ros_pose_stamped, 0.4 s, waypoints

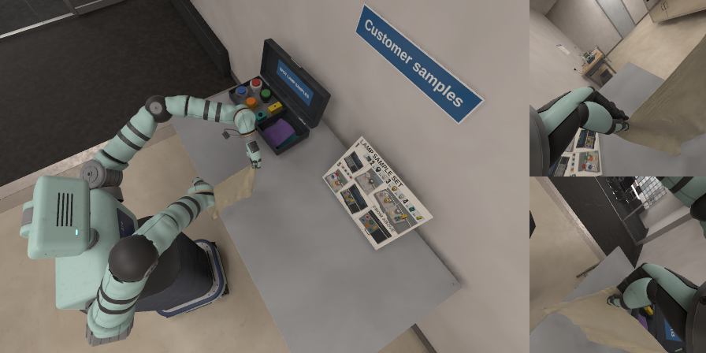R 365 107 296, 14 3 -99, -17 99 0, 0, tips 13 35 105, 14 44 105, 3 40 106. L 576 146 297, -6 -11 -99, -18 98 -9, 0, tips 12 -33 105, 19 -39 104, 7 -41 106. Base. Camera 462 -331 1207, 14 41 -90, 94 -34 -2
right_pose: {position: {x: 0.3645, y: 0.1066, z: 0.2960}, orientation: {x: -0.084, y: 0.994, z: 0.007, w: 0.073}}
right_gripper: {position: 0.0000}
right_thumb: {thumb_x: 0.0126, thumb_y: 0.0355, thumb_z: 0.1049}
right_index: {index_x: 0.0142, index_y: 0.0436, index_z: 0.1052}
right_middle: {middle_x: 0.0033, middle_y: 0.0399, middle_z: 0.1063}
left_pose: {position: {x: 0.5765, y: 0.1460, z: 0.2967}, orientation: {x: 0.089, y: -0.994, z: 0.051, w: 0.034}}
left_gripper: {position: 0.0000}
left_thumb: {thumb_x: 0.0116, thumb_y: -0.0329, thumb_z: 0.1054}
left_index: {index_x: 0.0188, index_y: -0.0389, index_z: 0.1044}
left_middle: {middle_x: 0.0068, middle_y: -0.0414, middle_z: 0.1062}
base: {forward: 0.0000, left: 0.0000, turn_left: 0.000}

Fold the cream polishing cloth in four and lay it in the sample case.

right_pose: {position: {x: 0.3634, y: 0.1080, z: 0.2878}, orientation: {x: -0.084, y: 0.994, z: 0.007, w: 0.073}}
right_thumb: {thumb_x: 0.0149, thumb_y: 0.0568, thumb_z: 0.0955}
right_index: {index_x: 0.0161, index_y: 0.0307, index_z: 0.0996}
right_middle: {middle_x: 0.0043, middle_y: 0.0310, middle_z: 0.1011}
left_pose: {position: {x: 0.5768, y: 0.1468, z: 0.2949}, orientation: {x: 0.087, y: -0.995, z: 0.036, w: 0.030}}
left_thumb: {thumb_x: 0.0151, thumb_y: -0.0557, thumb_z: 0.0960}
left_index: {index_x: 0.0154, index_y: -0.0261, index_z: 0.0985}
left_middle: {middle_x: 0.0045, middle_y: -0.0329, middle_z: 0.1014}
base: {forward: 0.0001, left: -0.0001, turn_left: 0.000}
